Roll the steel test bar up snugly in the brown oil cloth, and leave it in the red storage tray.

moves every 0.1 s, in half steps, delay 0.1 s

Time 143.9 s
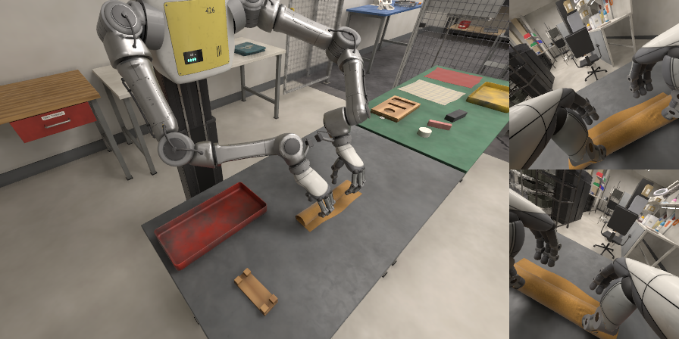C541 R553658388515598510562498422047t513519634i525583636m506583636r489584631e440612404 L577657408487598488438501578047t513481634i525418635m506417636r489417631e585566509

R482492521507500505500t501504500i500497500m500497500r500497500 L482492521507502505500t501496500i500503500m500503500r500503500
R466488543514498511500t501506500i500494500m500494500r500495500 L467488541514504511500t501494500i500505500m500505500r500505500
R458490556523496518500 L461490552522506516500t501494500m500505500r500505500
R458496558529496523500t501505500i500494500m500494500r500495500 L459498554529510521500t501495500i500505500m500505500r500505500
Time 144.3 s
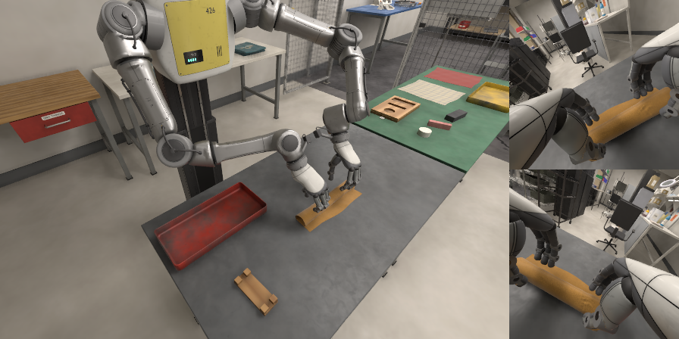C541 R548656396508598519563510423037t514524634i525578636m506578636r489579631e438613405 L572656415480598497440490579038t514476634i525422635m506422636r489421631e587562511

R463500553527496521500t501504500i500494500m500494500r500495500 L466500547529510521500t501496500i500505500m500505500r500505500
R469500541523496518500t501504500i500494500m500494500r500495500e507496497 L471500538523508518500t501496500i500505500m500505500r500505500
R480500525t501504500i500494500m500494500r500495500 L480498523514504511500t501496500i500505500m500505500r500505500
R490500509505498505500t501504500i500494500m500494500r500495500 L490502511t501496500i500505500m500506500r500505500
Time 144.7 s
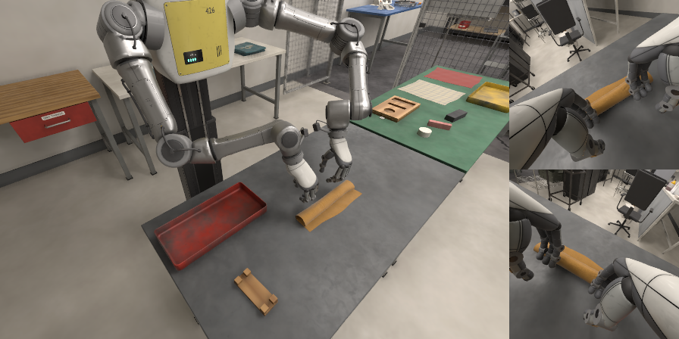C541 R541656405495594534562529427026t515529634i525571636m506571636r489574631e438613405 L566656423469594514447470579027t515471634i525428635m506428636r489427631e587559511

R496522501t501504500i500494500m500494500r500495500 L495522503t501496500i500505500m500506500r500505500
R498542500t501504500i500494500m500494500r500495500 L496542501t501496500i500505500m500506500r500505500
R498548500t501504500i500494500m500494500r500495500 L498548500t501496500i500505500m500506500r500505500
R501540496t501504500i500494500m500494500r500495500 L500540498t501496500i500505500m500506500r500505500
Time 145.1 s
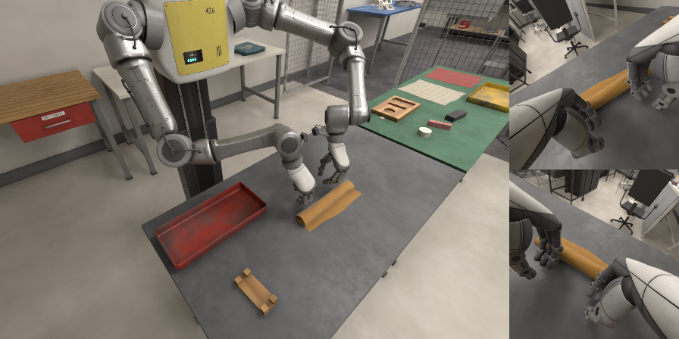C541 R541663405494594535562531428015t516533634i525564636m506564636r489568631e438614406 L566662424468594515447469579017t516467634i525433635m506434636r489433631e586562510

R511520482t501504500i500494499m500494499r500495500 L511520482t501496500i500505500m500506500r500505500
R522500463t501504500i500493499m500494499r500495500 L524500464t501496500i500505500m500506500r500505500
R533486451t501504500m500495500r500495500 L533486451t501496500i500505500m500506500r500505500
R537482447t501504500i500496500m500496500r500495500 L537482447t501496500i500505500m500505500r500506500
